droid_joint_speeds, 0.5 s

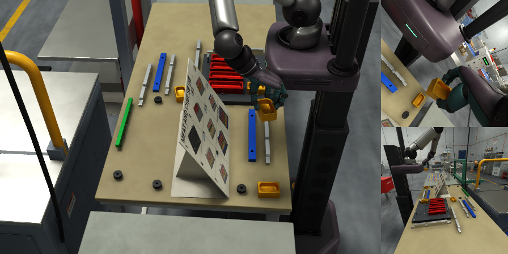R joints 11 55 75 124 -20 58 -119, 162 249 1169, -5 21 -98, -97 -23 0, 40, tips 14 19 124, 24 74 125, 6 74 125, -10 43 55, -22 41 51. Torso joints 932. Base. Camera 265 1262 2058, 9 -71 -70, -100 -9 -3

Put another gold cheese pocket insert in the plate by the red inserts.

[0.01, 0.02, -0.01, -0.03, -0.01, 0.03, -0.02, 0.73, 0.000, 0.000, 0.000, 0.000, 0.000, 0.000, 0.000, 0.000, 0.000, 0.000, 0.000, 0.000, 0.000, 0.000, 0.000, 0.000, -0.123, -0.009, 0.004]
